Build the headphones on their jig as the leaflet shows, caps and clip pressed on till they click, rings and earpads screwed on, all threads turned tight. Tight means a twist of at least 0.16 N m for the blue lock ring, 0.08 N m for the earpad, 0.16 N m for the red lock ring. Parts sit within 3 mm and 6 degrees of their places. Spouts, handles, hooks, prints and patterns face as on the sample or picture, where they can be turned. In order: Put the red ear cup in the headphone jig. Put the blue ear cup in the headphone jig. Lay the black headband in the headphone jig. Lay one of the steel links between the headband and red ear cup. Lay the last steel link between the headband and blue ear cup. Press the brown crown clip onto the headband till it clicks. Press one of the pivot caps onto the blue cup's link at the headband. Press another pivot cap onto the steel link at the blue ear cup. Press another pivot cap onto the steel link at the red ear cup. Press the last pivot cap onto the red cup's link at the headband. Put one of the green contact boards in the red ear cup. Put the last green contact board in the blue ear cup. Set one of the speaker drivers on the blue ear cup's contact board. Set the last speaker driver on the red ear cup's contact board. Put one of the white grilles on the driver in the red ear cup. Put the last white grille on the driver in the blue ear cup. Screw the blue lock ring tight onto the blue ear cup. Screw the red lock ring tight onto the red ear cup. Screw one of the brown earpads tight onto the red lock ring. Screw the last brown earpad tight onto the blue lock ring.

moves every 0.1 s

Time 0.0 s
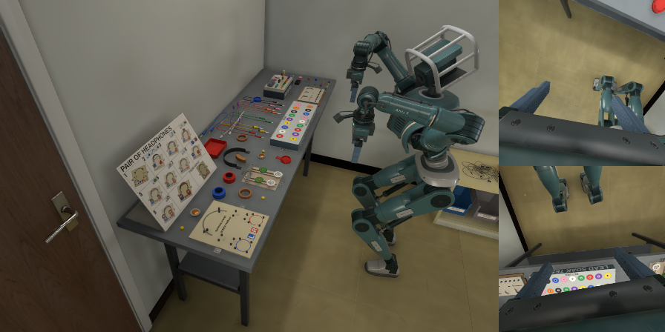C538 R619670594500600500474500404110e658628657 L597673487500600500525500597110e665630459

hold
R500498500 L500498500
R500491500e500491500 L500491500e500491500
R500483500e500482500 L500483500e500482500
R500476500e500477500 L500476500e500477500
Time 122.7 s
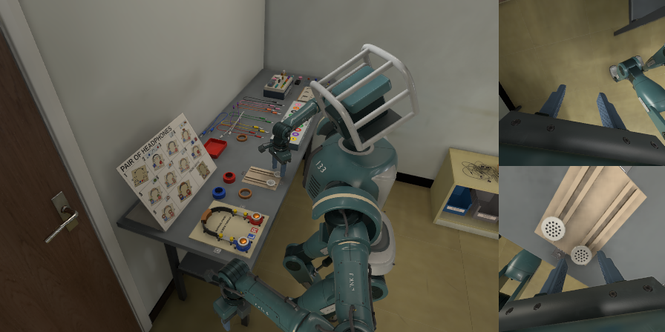C538 R533731529500600500453500588054e589662576 L491724357500600500573500569057e547656310

hold
hold
R499502499500501500500
R499504498500502500500
R500508499
R500510500500500500479
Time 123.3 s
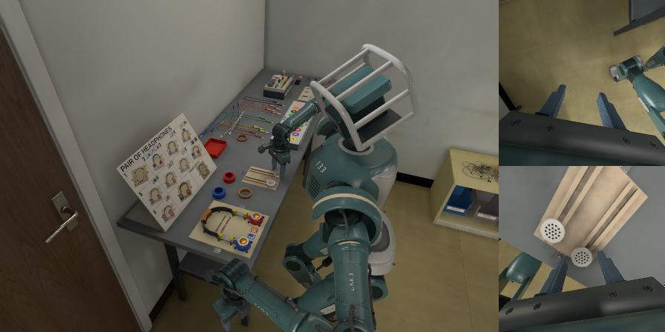C538 R532733528500600500454500589054e588663576 L491724357500600500573500569057e547656310

R500507500500500500500
hold
hold
R500499498
R497493492500501500500
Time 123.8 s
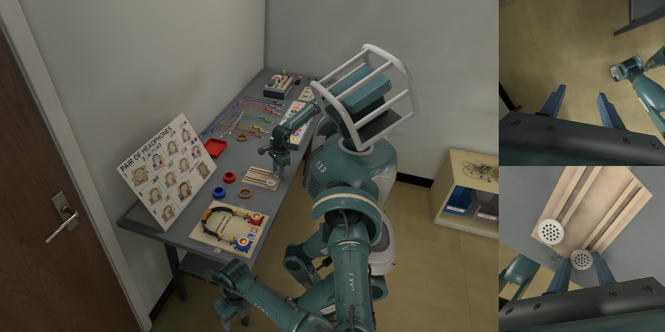C538 R532735528500600500454500589039e587664576 L491724357500600500573500569057e547656310

R493486482500502500493
R486485466500502500500e460513498
R481489453500503500500
R478492446500503500504
R478494443500503500500
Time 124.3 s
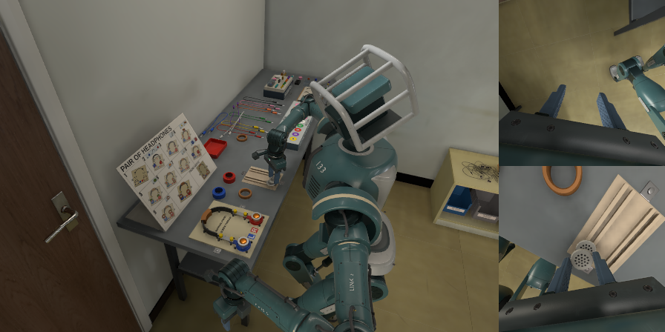C538 R525729509500600500458500591039e564672573 L491724357500600500573500569057e548656310

R478496442500503500500
R477496441499504500500
R477496440499504500500
R478496441500503500500
R480497446500503500500
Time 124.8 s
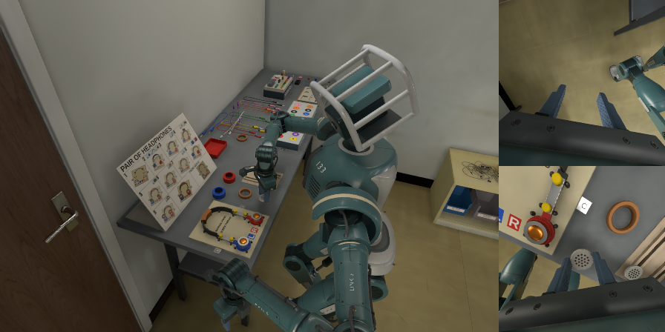C538 R513727479501600501464499593039e531681551 L491724357500600500573500569057e547656310

R482497452e465501457
R485497461499502500500
R488497471
R494499484
R498500494500501501500
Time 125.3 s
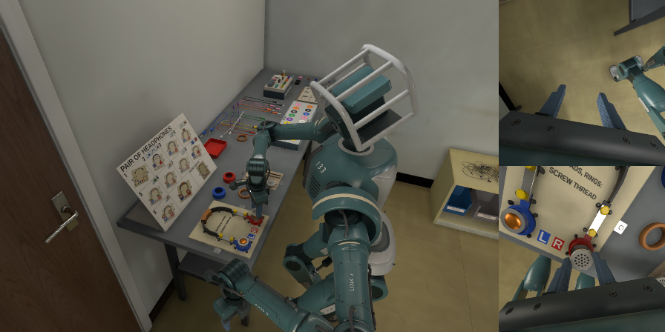C538 R506725461501600501467500594039e519682534 L491724357500600500573500569057e547656310

hold
hold
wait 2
R500500501
hold
R500500501
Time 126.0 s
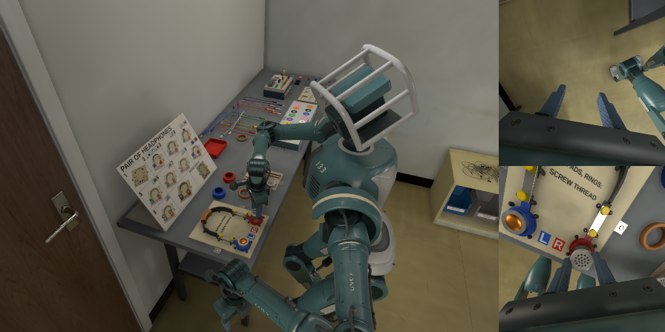C538 R506726461500600501468499595039e519682534 L491724357500600500573500569057e547656310

hold
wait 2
R500503500500499500500
R500506500
R500507500
R500507500
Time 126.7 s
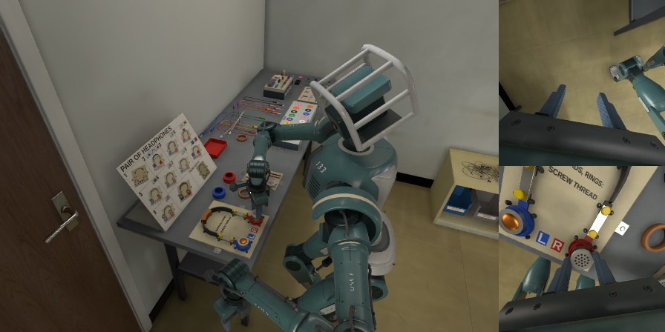C538 R506727461500600501467499594039e519682534 L491724357500600500573500569057e547656310

R500507500
R500507500
hold
hold
hold
R500501500500500499511
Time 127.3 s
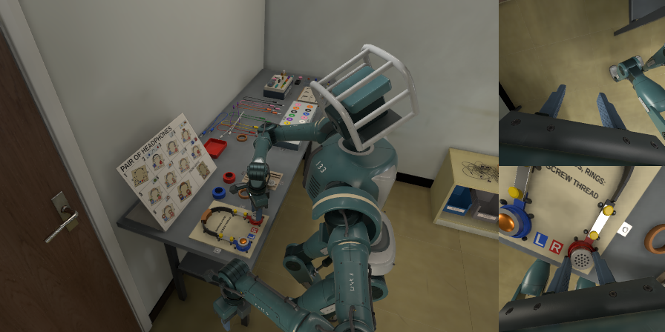C538 R506730461500600501467499594039e520684534 L491724357500600500573500569057e547656310

hold
hold
hold
R501498501
R502489505
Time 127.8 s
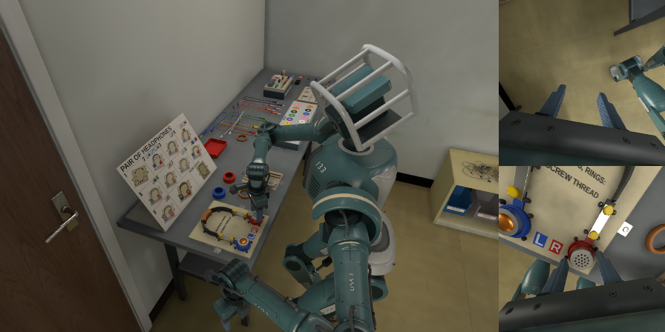C538 R506730461501600501467500594050e520684534 L491724357500600500573500569057e547656310

R504481512500500501504e502485514
R509482529e512483529
R515489547e528487546
R519496558
R520499561
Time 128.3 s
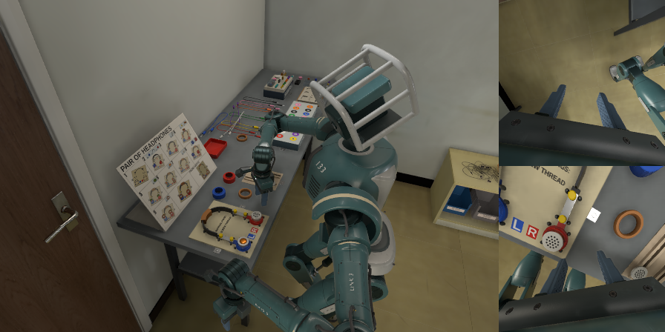C538 R512723479500600500467500594054e530677551 L491724357500600500573500569057e547656310

R521501561
R520503560
R519507556
R516512549500500500500
R511518535
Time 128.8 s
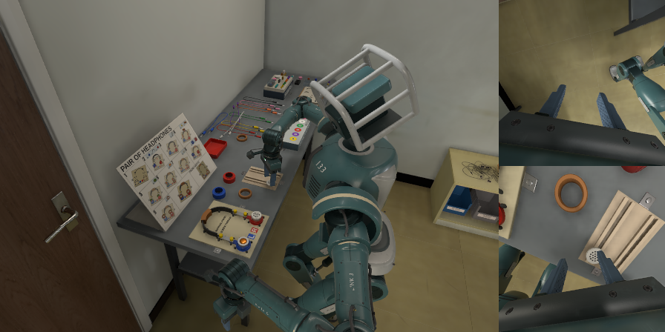C538 R522726508500600500467500594054e562671572 L491724357500600500573500569057e548656310

R507520521
R503514509
hold
R499501500
R499500500
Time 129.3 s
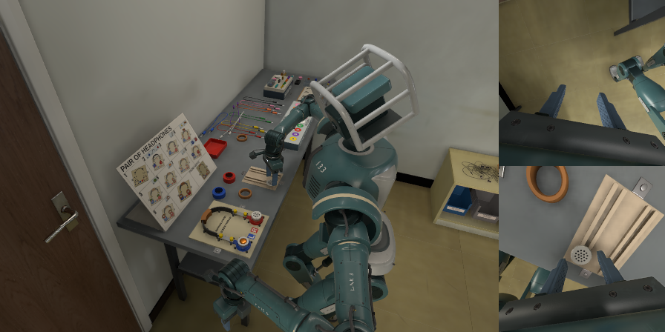C538 R524731514500600500467500594054e569671574 L491724357500600500573500569057e547656310

hold
R500502500500501500500
R500505499500502500500
R500508499
R500510499500501500480
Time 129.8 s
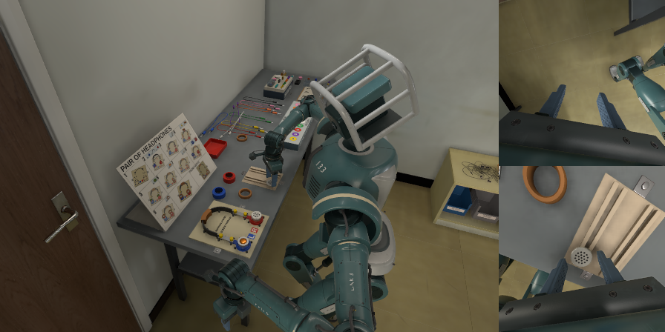C538 R524733514500600500468500595054e568672574 L491724357500600500573500569057e547656310

R500507500
hold
hold
R499498499
R498488495
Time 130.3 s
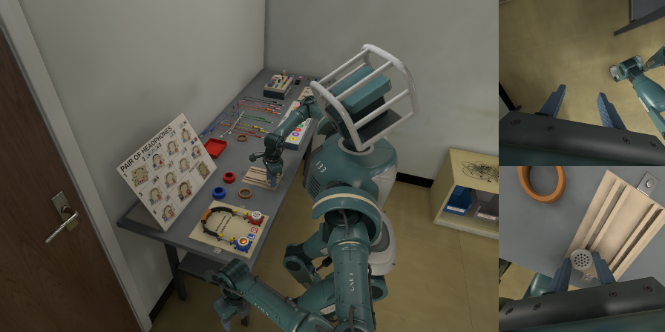C538 R523735514500600500469500595039e568673573 L491724357500600500573500569057e547656310

R495478487500500500493
R489476470e462502489
R484481454e442509477
R480489443500500500504e432511466
R478495439500500500500e433513457
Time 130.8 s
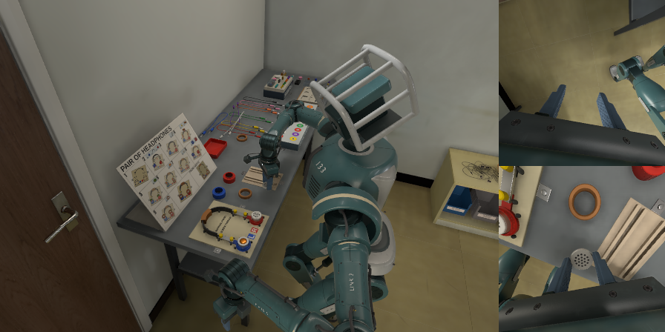C538 R517725496500600500469500595039e547675565 L491724357500600500573500569057e547656310

R478499438
R478500437
R478500437
R478499438
R478499437499499500500
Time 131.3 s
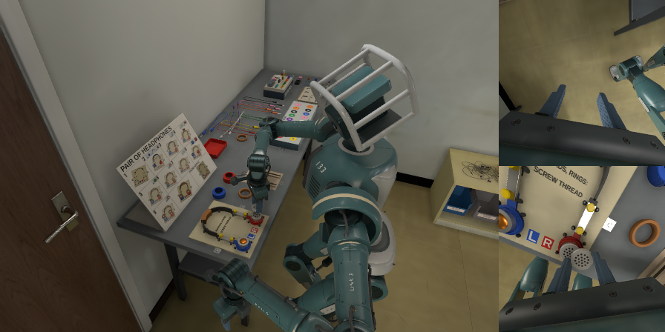C538 R506725464500600501469499595039e519680536 L491724357500600500573500569057e547656310

R478500438
R480501442499500500500
R481501448
R484501458
R488502469
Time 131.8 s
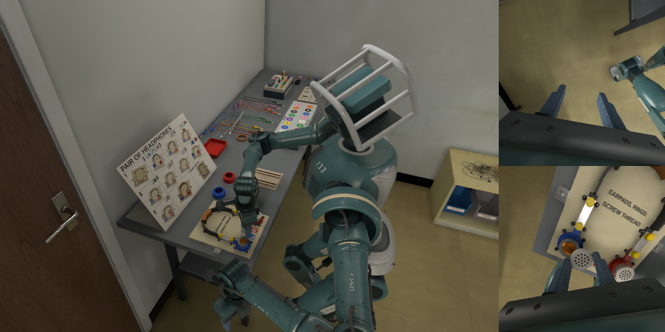C538 R496725435501600501469499595039e510679508 L491724357500600500573500569057e547656310

R494502483
hold
R499500500
hold
hold
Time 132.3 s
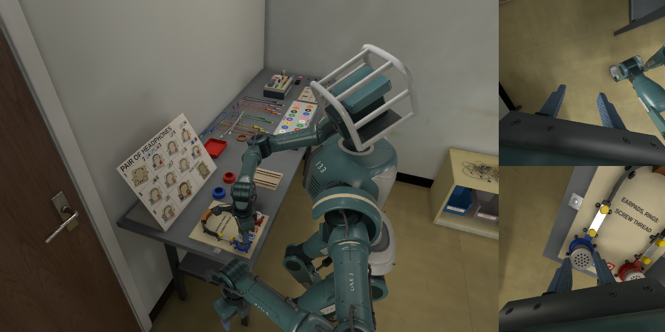C538 R494726431500600500469500595039e509679504 L491724357500600500573500569057e547656310

R500503500
R500506500
R500508500
R500507500
R500507501
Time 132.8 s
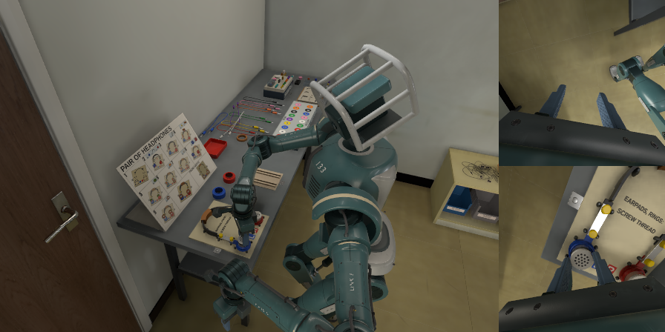C538 R494729431500600500469500595039e510680504 L491724357500600500573500569057e547656310

R500506501
R500504500
hold
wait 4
R500501499
hold
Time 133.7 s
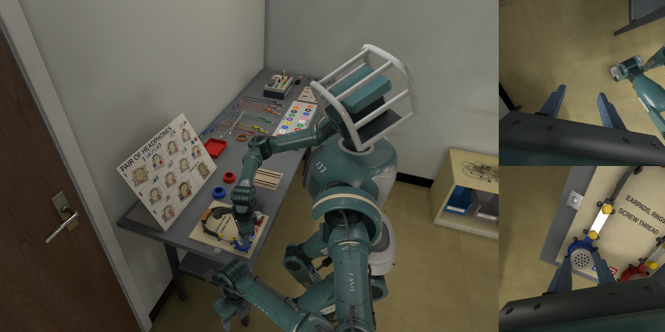C538 R494730431500600500469500595039e510681504 L491724357500600500573500569057e547656310

hold
hold
R501500500500500500511
hold
R500501500
hold
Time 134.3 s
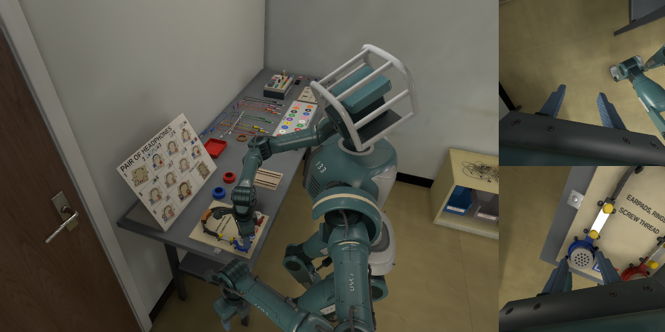C538 R494730431500600500469500595050e510681504 L491724357500600500573500569057e547656310

R499495502500499500500
R498484506500497500500
R492480519500490500520
R485485537500480500500
R479492552500472500500
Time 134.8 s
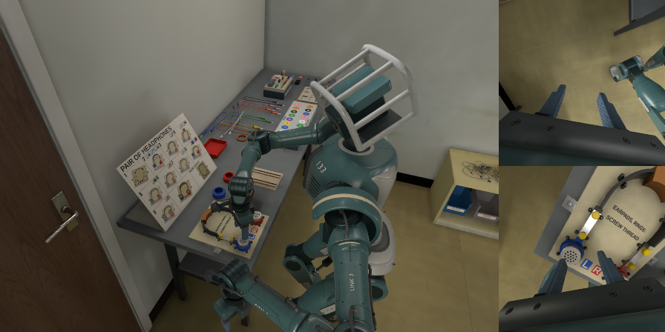C538 R491724439500600500455500589060e510677511 L491724357500600500573500569057e548656310

R477497559500468500500
R476499562500466500500
R475500562500466500500
R475500563501466501500
R475500563501466501500
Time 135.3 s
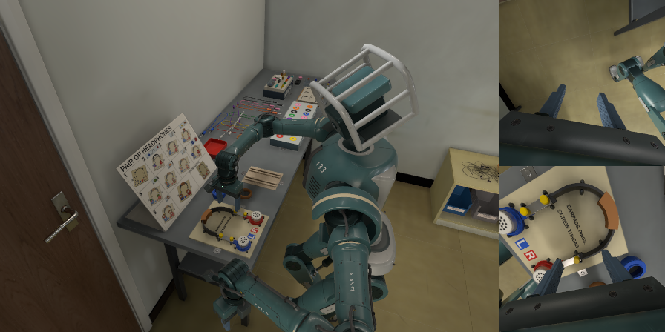C538 R478723471500600500413500549070e517672535 L491724357500600500573500569057e548656310

R476502560500467500500
R478505555500469500500
R482509545500473500500
R487514532501479500500
R493514519500486500500
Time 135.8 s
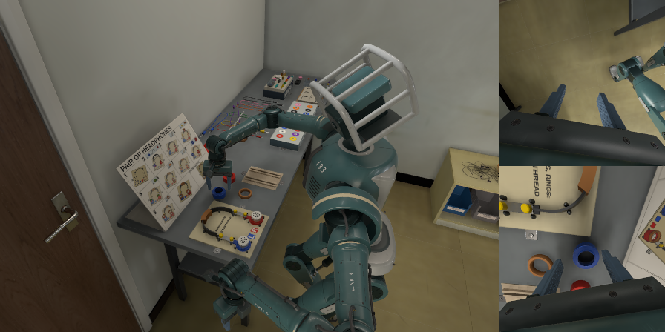C538 R468727496500600500400500500070e524670546 L491724357500600500573500569057e548656310

hold
R499501502500498501500
hold
hold
R500502499
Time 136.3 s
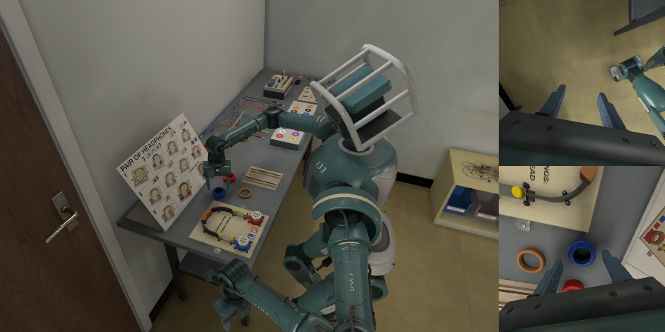C538 R467729499500600500400500494070e524671547 L491724357500600500573500569057e548656310

R499504499
R499508499
R500510500
R501512500
R500511500500500500473
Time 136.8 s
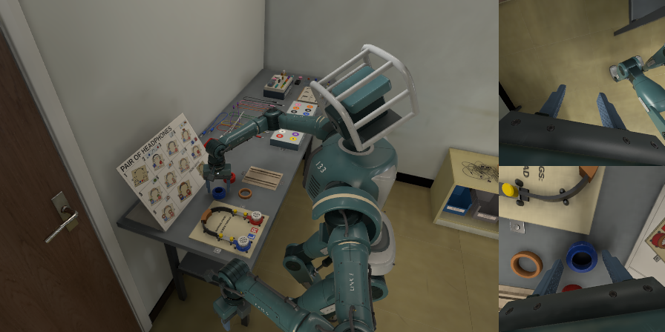C538 R467734498500600500400500494069e524673546 L491724357500600500573500569057e547656310

R500507500
hold
hold
R500498500
R500490499500496500500
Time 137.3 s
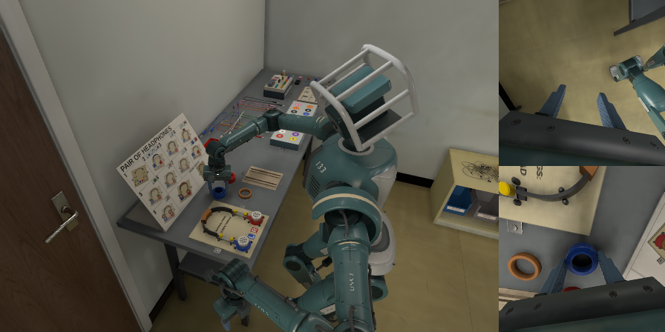C538 R467734498500600500400500494055e524674546 L491724357500600500573500569057e547656310

R501481497500490500500
R504475489500480500500
R509475478501469500500
R514479463501458500500
R520486452501450499500
